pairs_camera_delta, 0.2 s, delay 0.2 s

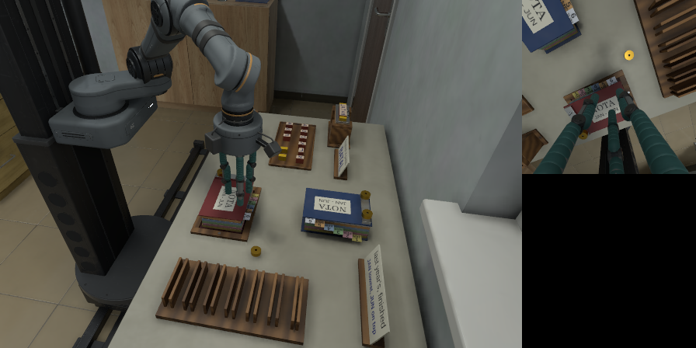R -52 43 823, -3 78 62, 13 62 -77, 41. Base. Camera 655, 2 -78 -62

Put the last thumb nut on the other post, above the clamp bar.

position x=+31 y=+50 z=-51 rotation rx=+0.8 ry=-38.4 rz=-30.7 | base forward=+0 left=+0 turn_left=+0.0
